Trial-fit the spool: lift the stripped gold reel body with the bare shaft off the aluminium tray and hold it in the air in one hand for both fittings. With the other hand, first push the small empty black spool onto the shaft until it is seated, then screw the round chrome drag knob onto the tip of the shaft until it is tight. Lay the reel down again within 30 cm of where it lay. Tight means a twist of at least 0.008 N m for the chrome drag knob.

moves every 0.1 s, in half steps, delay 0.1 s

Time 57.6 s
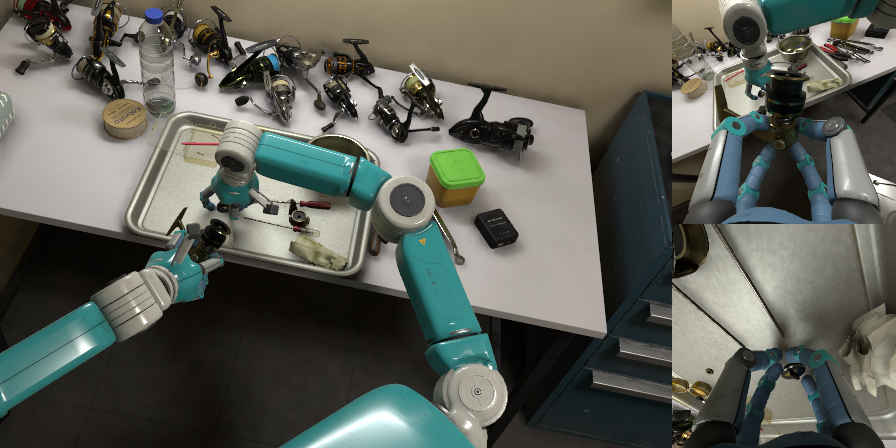C550 R485770480494597522401497488038t500488623i512500623m500539623r488500623e557724447 L478731419533554578589455494028t500523623i525500623m500481622r483500621e412705323

Rt500497499m500505500 Lt501481490m507516491r508501496
Rt500497499r497500500 Lt501481490i471501484m507516491r508501496
Rt500496500i503500500 Lt501481490i471501484m507516492r508501496
Rt500495500r497500500 Lt501481490m507516492
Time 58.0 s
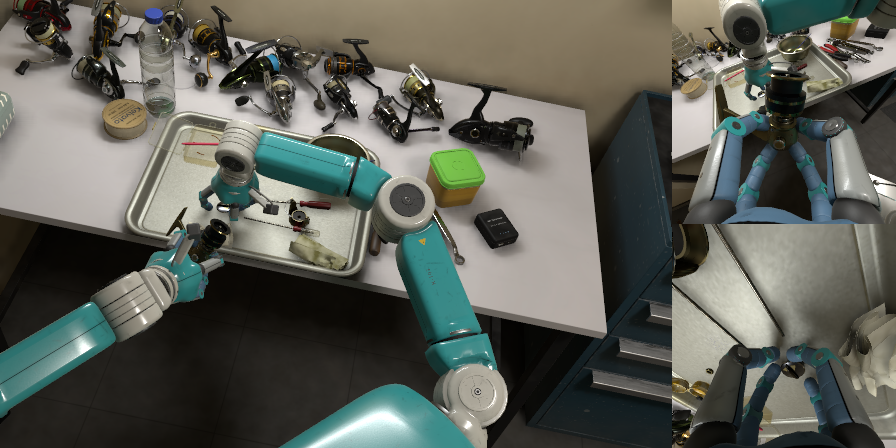C550 R485770480494597522401497488046t500484622i513500623m500544623r485500623e557724447 L478731419533554578589455494028t500523623i525500623m500481621r483500621e412705323

Rt500495501 Lt501481490i472501485m507516492r508501497
Rt500494501i503500500r497500500 Lt501481490i472501485m507516492r508501497
Rt500494501 Lt501481490i472501485m507516492r508501497
Rt500494501r498500500 Lt501481490m507516492
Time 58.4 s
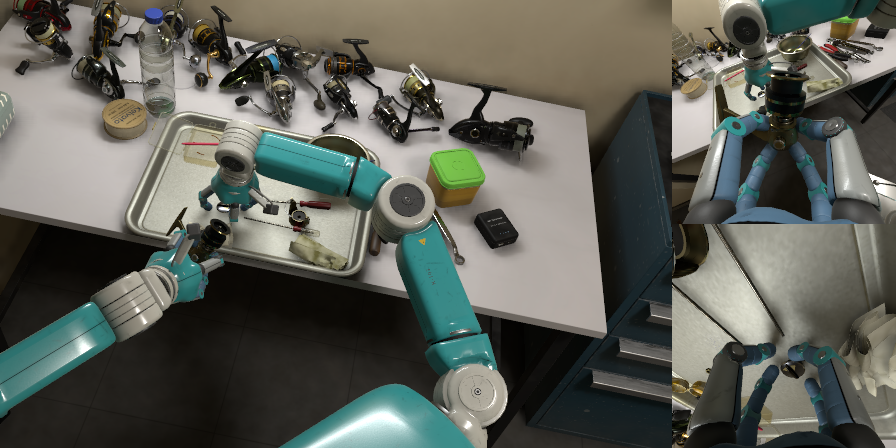C550 R485770480494597522401497488053t500478622i515500622m500544623r483500623e557724447 L478731419533554578589455494028t500523623i525500623m500481621r483500621e412705323

Rt500494501i502500500r498500500 Lt501481490m507516492r508501496
Rt500495500i515500501m500486500r488500500 Lt501481490m507516492r508501496
Rt500496500i518500501r488500500 Lt501481490m507516492r508501496
R500494498i520500501 Lt501481490i472501485m507516492r508501497
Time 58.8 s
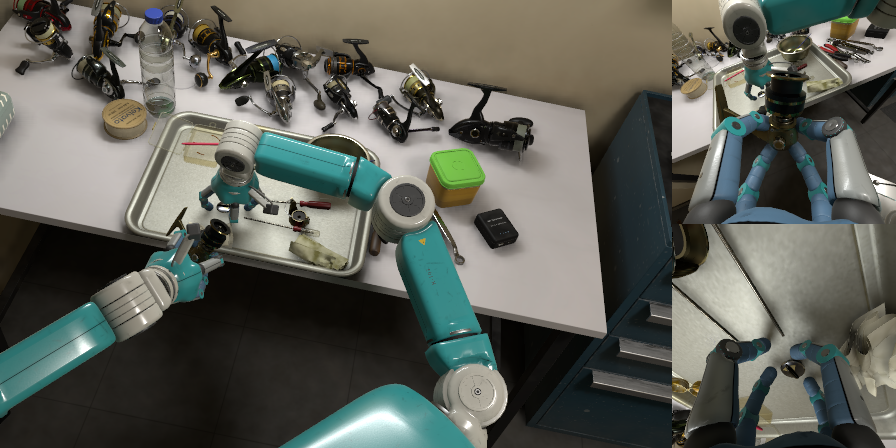C550 R485770480494597522401497488055t500471623i520500622m500539624r477500623e557724447 L478731419533554578589455494028t500523623i525500623m500481621r483500621e412705323

R500494498498496500500i517500501 Lt501481490i472501485m507516492r508501497
R498496500496492498500i514500501 Lt501481490i472501485m507516492r508501497
R496498500494488496500 Lt501481490m507516492
R494500500492480495500 Lt501481490m507516492
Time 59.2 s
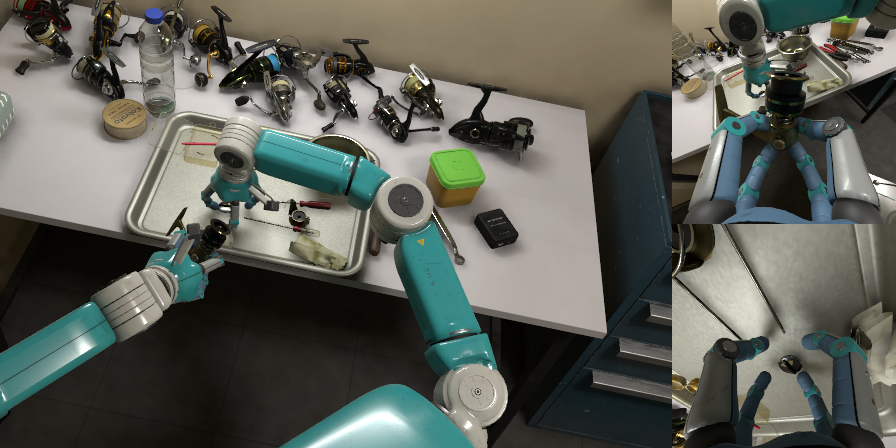C550 R485769481494598520401497484048t500470623i535500622m500531623r470500623e556724446 L478731419533554578589455494028t500523623i525500623m500481621r483500621e412705323

R492500501488474495500i504500501 Lt501481490m507516492
R492500501486472493500i502500501 Lt501481490m507516492r508501496
R490502501488470493500i499500501 Lt501481490m507516492r508501496
R492502501488470493500i497500501 Lt501481490m507516492
